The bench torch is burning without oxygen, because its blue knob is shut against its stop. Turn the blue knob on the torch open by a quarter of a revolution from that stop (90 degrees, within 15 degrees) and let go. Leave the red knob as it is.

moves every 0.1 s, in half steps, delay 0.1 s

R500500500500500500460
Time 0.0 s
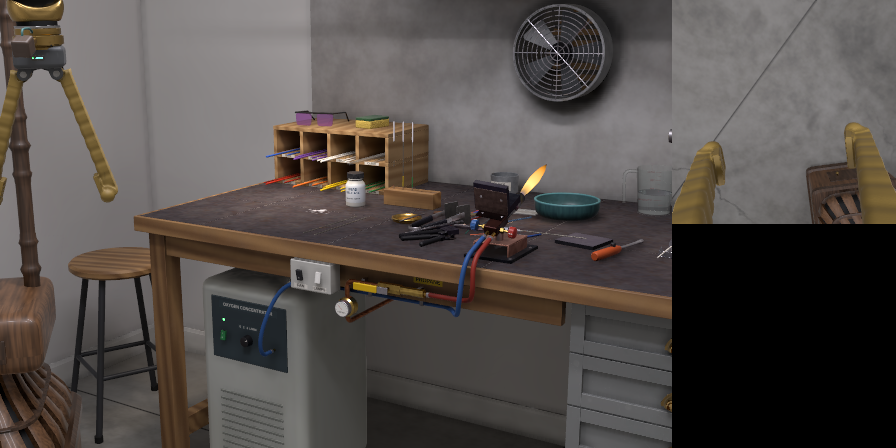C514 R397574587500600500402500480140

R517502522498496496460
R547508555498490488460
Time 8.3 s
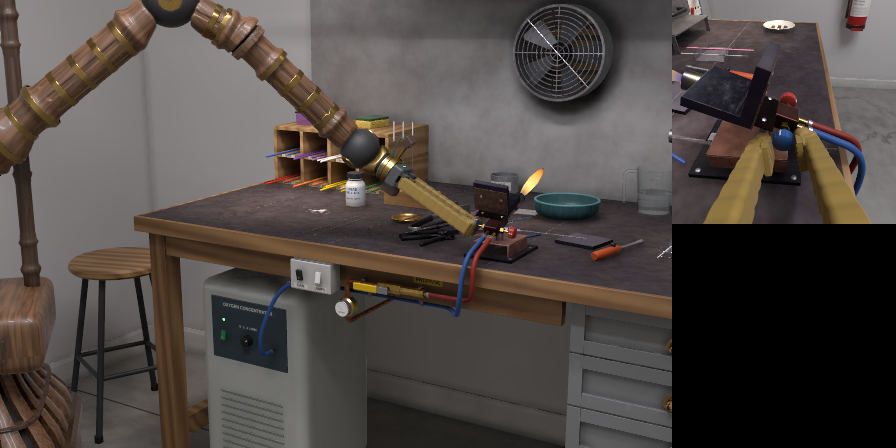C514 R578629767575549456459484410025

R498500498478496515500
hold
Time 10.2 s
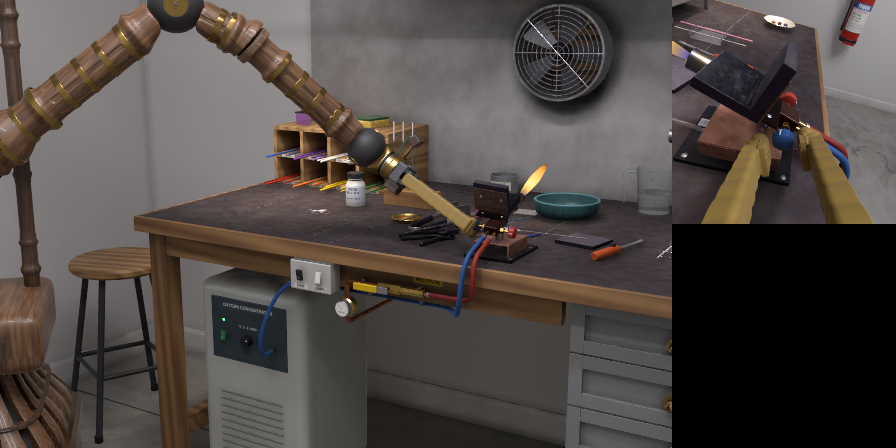C514 R578629767571549450463465414033

R500498500514500490500
R502500500524502483500
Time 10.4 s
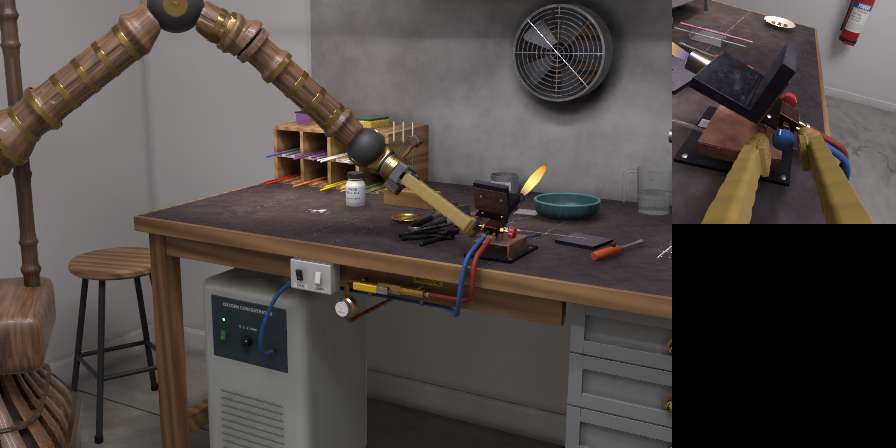C514 R578629767572549451462468413033

R502500502528502481500
R502500502530502481500
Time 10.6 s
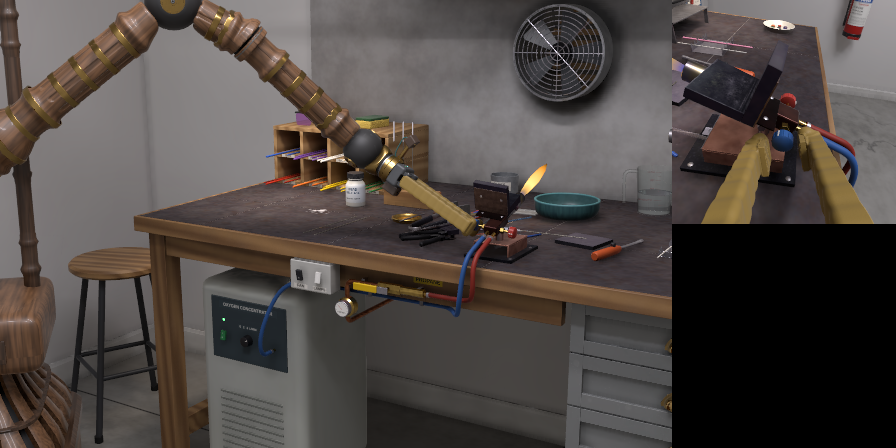C514 R578629767575549455459480411033

R502498502530502481500
R500498502528502481500
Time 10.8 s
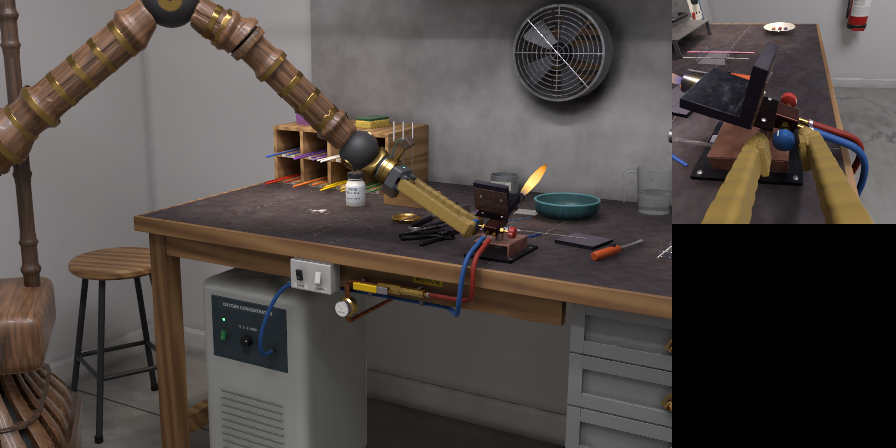C514 R579629767578548460457493410033

R500498502528502481500
R502498502528502483500
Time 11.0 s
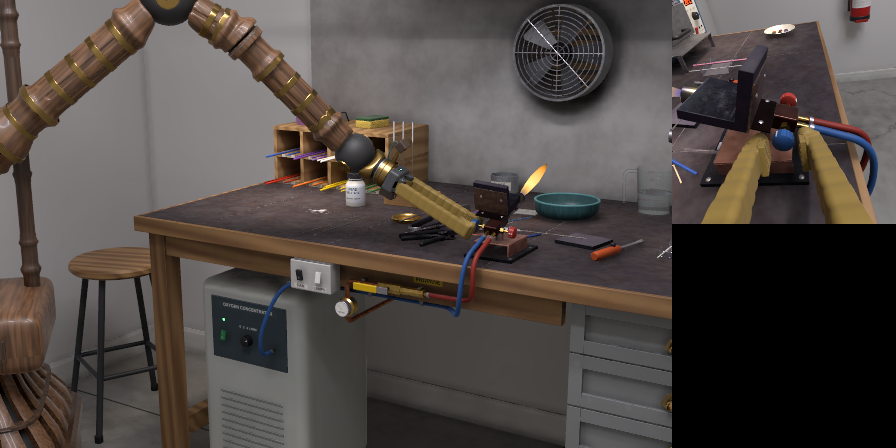C514 R579629767582546465457509410033

R500500502516500490500
R500500500
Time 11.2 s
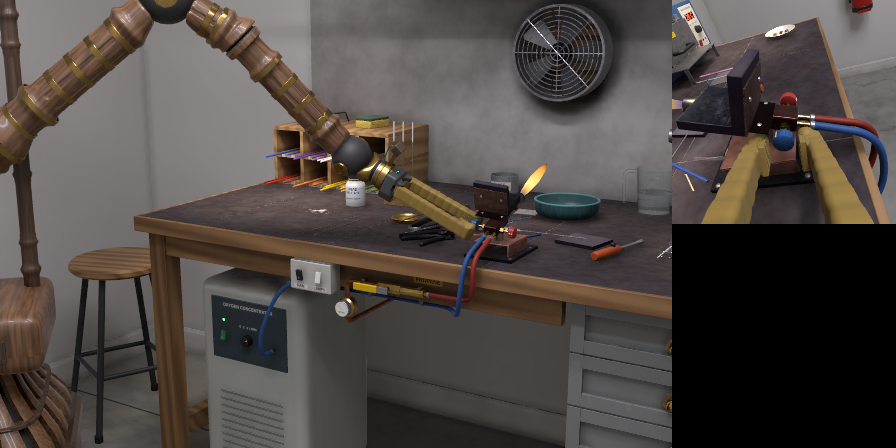C514 R579629768583545468457517412033

R500500500502500500500
hold
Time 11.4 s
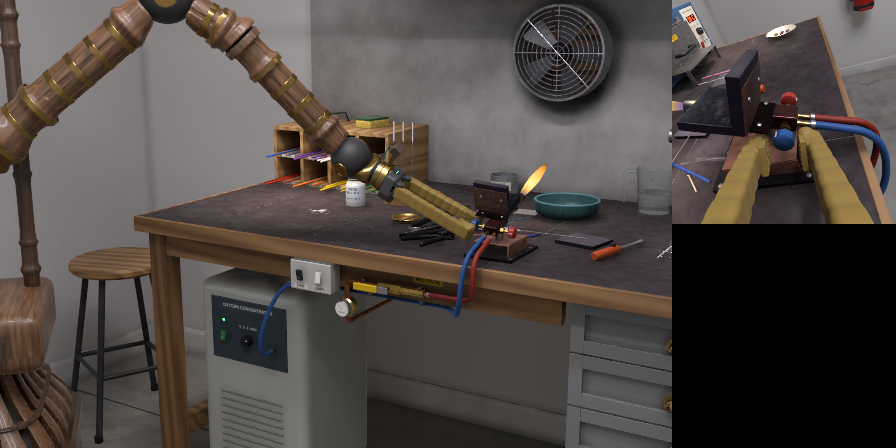C514 R579629768584545468457518411033

hold
R500500498500500500467
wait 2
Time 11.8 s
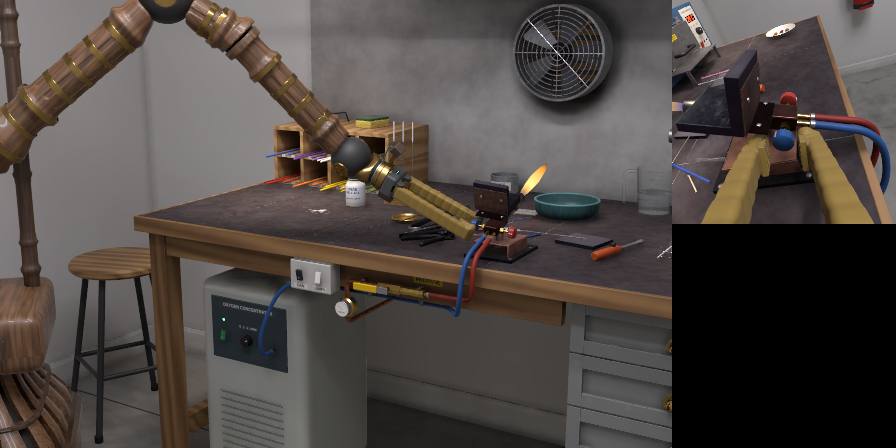C514 R579629768583545469457518412033

hold
hold
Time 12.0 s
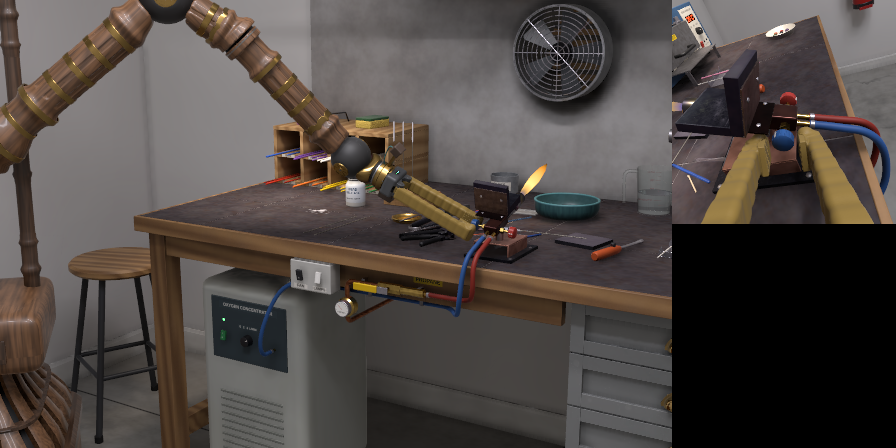C514 R579629768583545469457518412032

hold
hold
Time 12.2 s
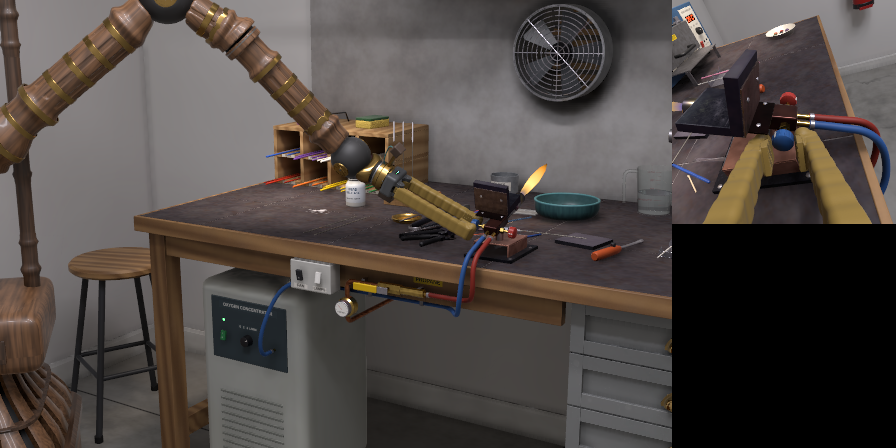C514 R579629767583545469457518412026

hold
hold
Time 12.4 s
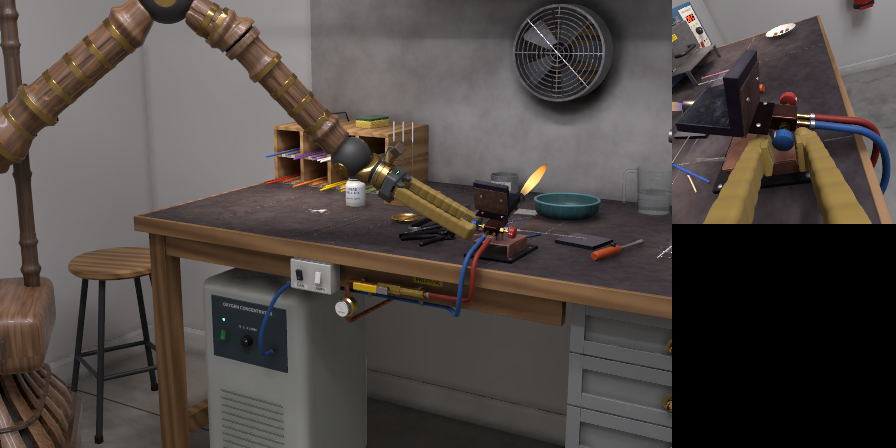C514 R579629767584545469457518412025

hold
R500498500496500502500
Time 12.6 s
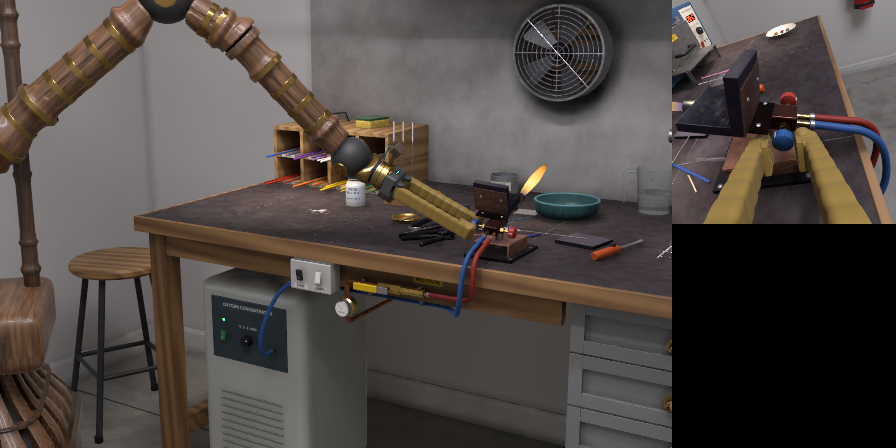C514 R579629767584545469457518412025

R498498500486500508500
R498498498476498515500
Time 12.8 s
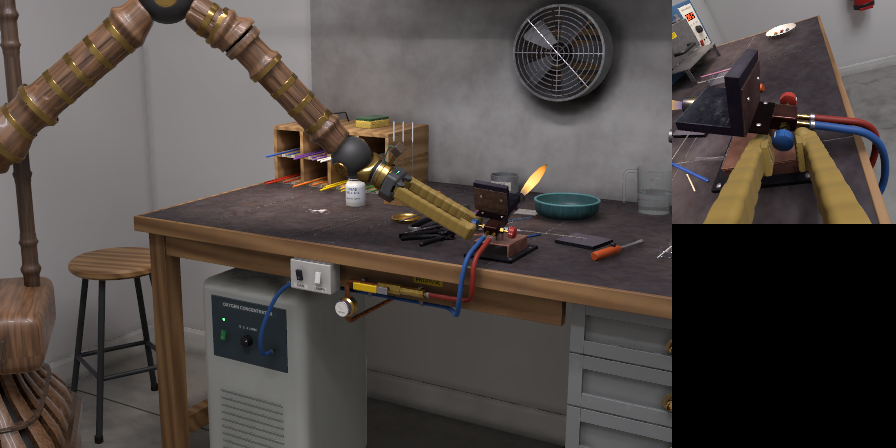C514 R579629767582546467457513411025

R498498498470498517500
R498498498470496517500
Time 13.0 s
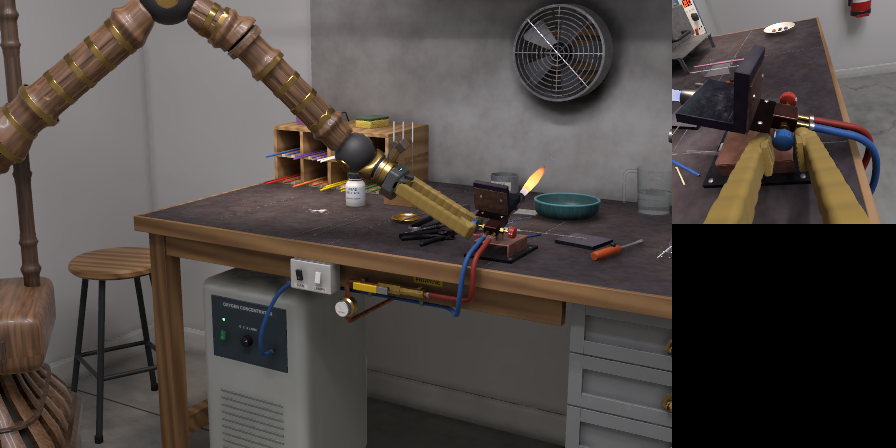C514 R579629767580548463457503410025

R498498498470496517500
R498498498472496517500
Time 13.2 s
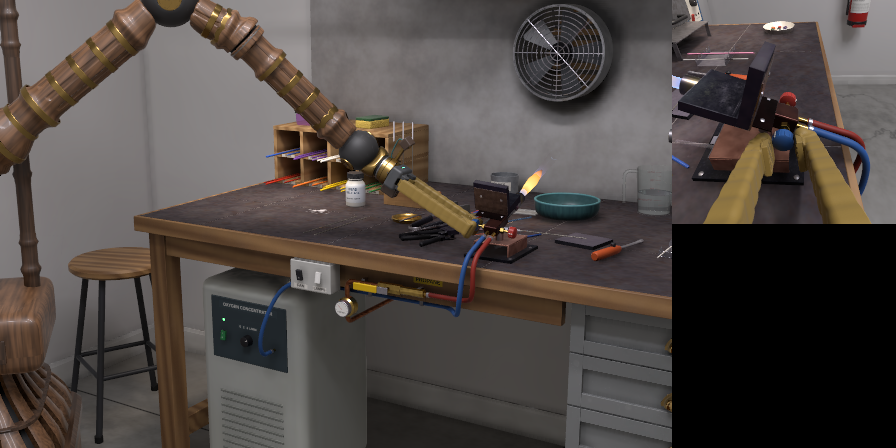C514 R578629767576549458458489410025

R498498498472496517500
R498498498474496515500
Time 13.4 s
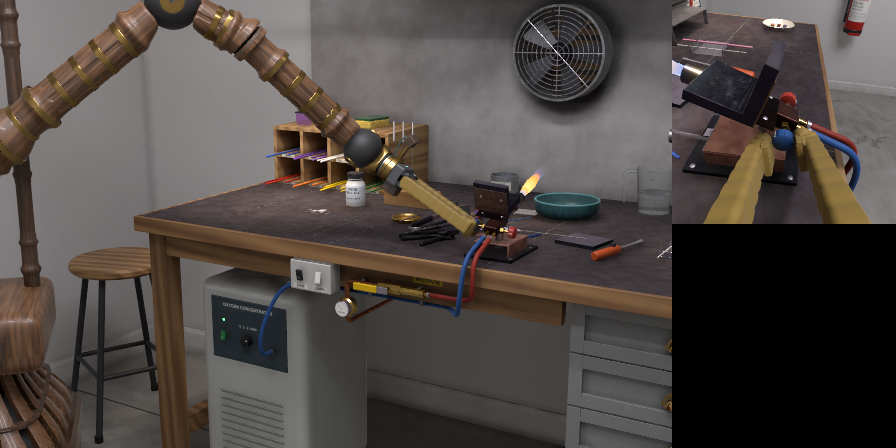C514 R578629767573550454460477411025

R498498500484496510500
hold
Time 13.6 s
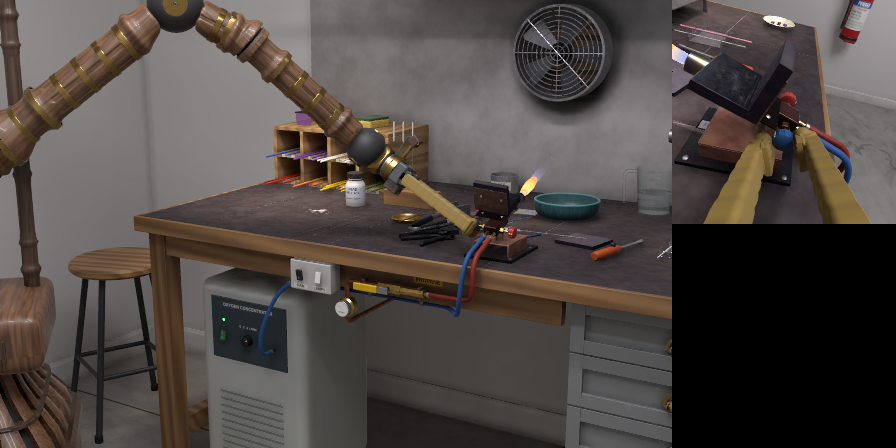C514 R578629767571549450462466414025

hold
R498498500500498500510
R498498500500500500508
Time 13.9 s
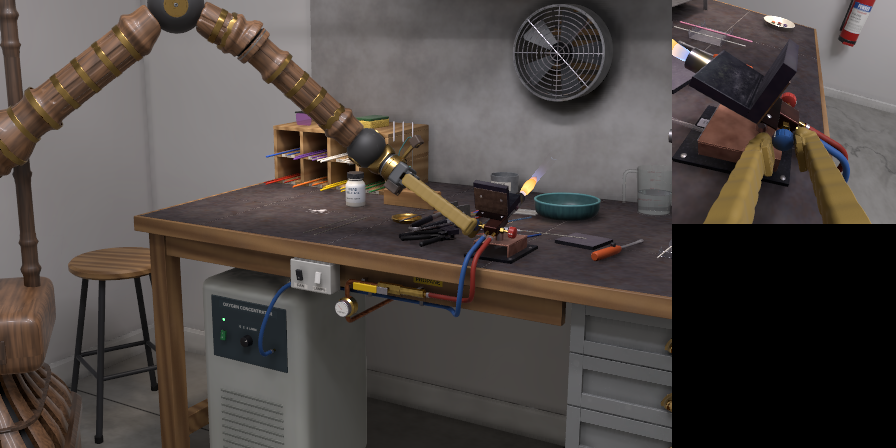C514 R578629767571549449463465414025

hold
hold
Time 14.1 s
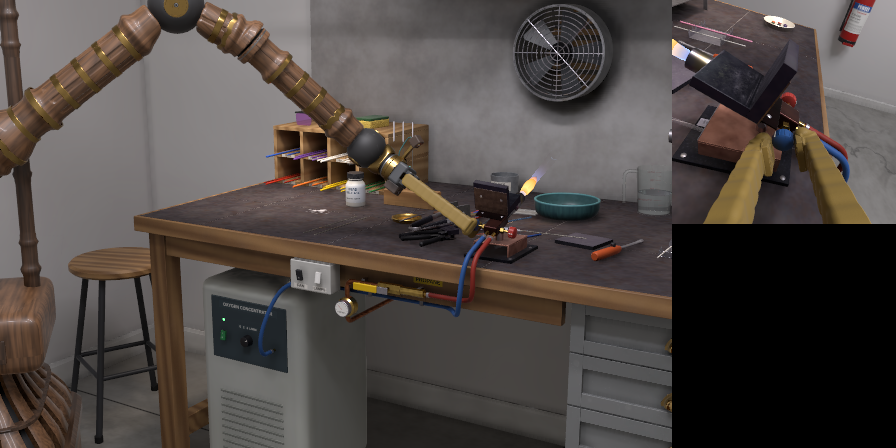C514 R578629766571549449463465414026

hold
hold
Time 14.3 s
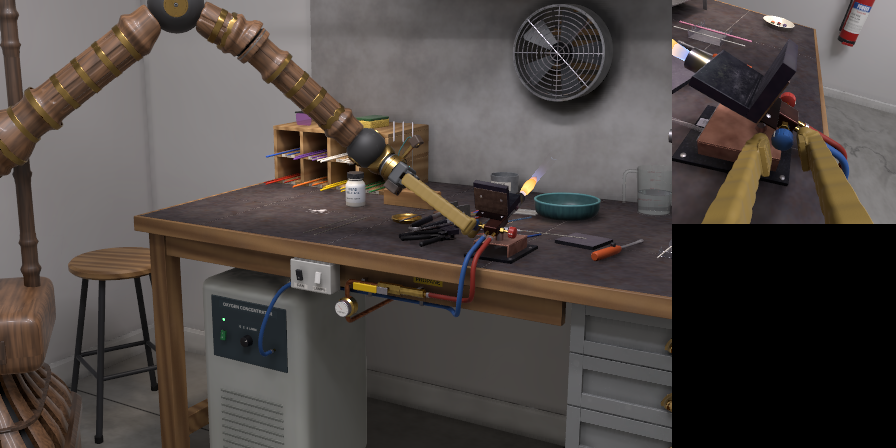C514 R578629766571549449463465414033

hold
R502500502508500494500
R502500502520500486500
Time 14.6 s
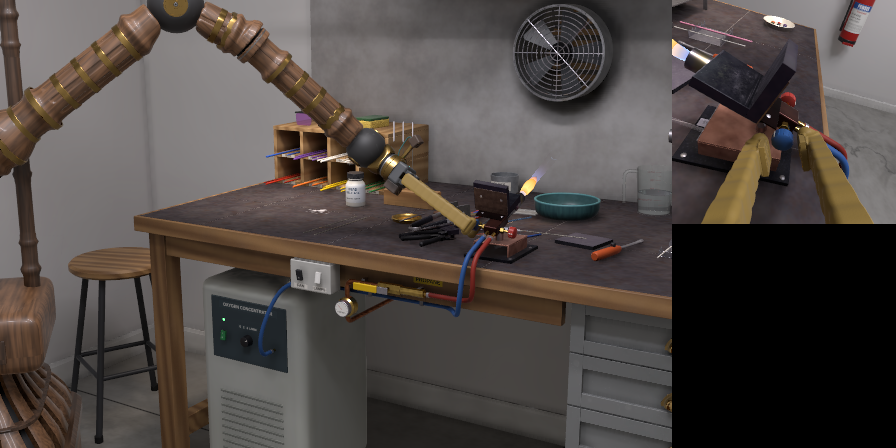C514 R578629766571549449463465414033

R502498502528502481500
R502498502530502481500
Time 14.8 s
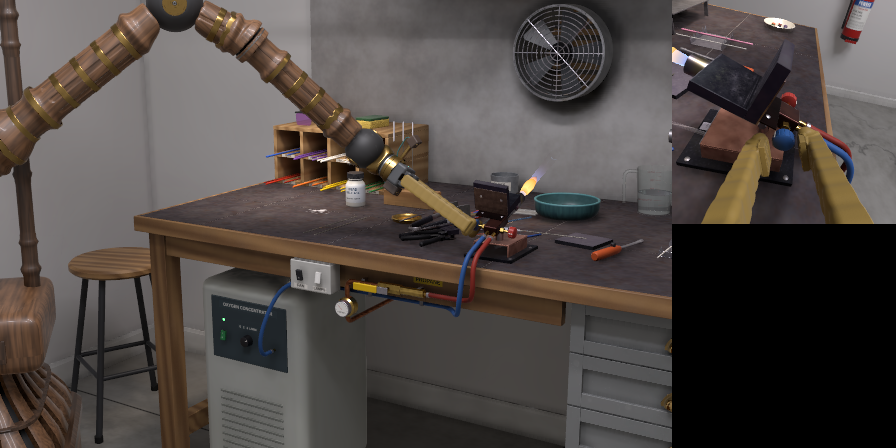C514 R578629767573549453461473412033

R502500502530502481500
R502498500528502481500
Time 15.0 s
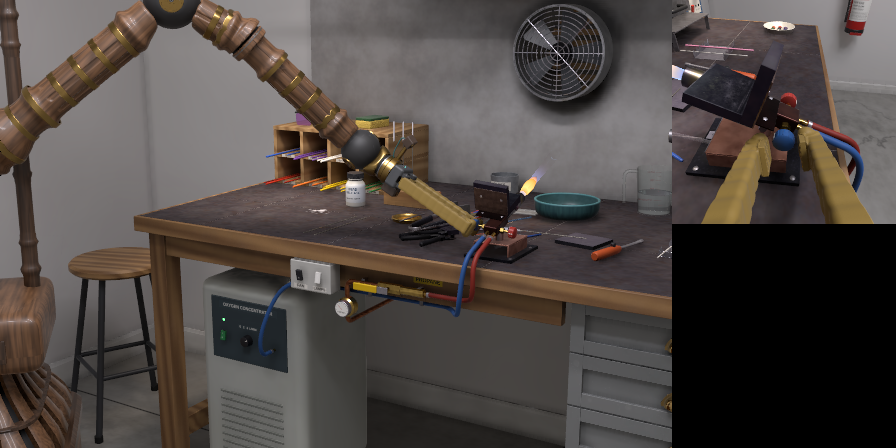C514 R578629767577548459458490410033

R500500502528502481500
R500498504530502481500
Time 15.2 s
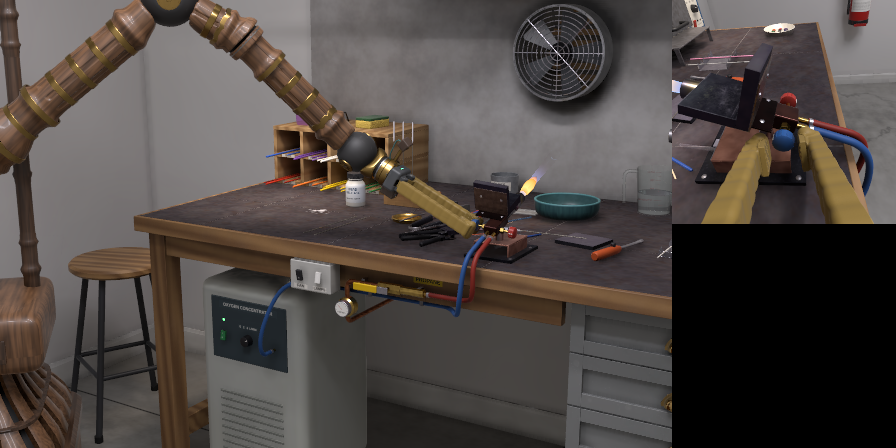C514 R579629767579547462457500410033

R500500502522502487500
R502500500510500494500
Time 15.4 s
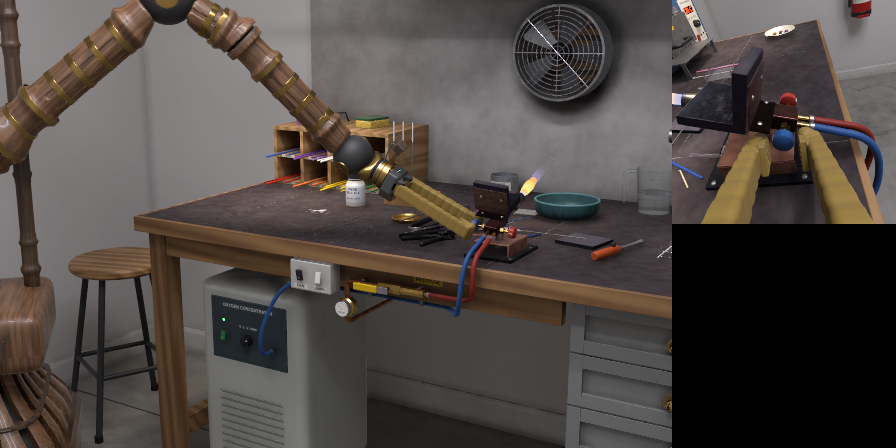C514 R579629768582546466457513411033

hold
hold
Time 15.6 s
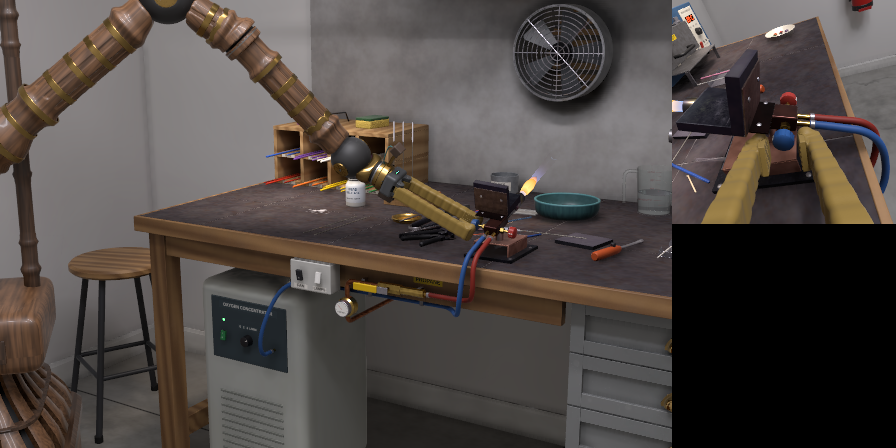C514 R579629768583545468457518412033

R498498500500500500467
hold
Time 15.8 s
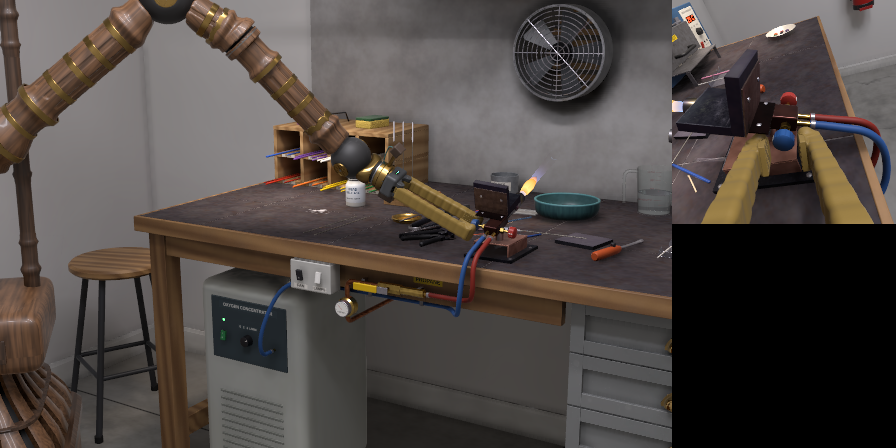C514 R579629768584545469457518412033

hold
hold
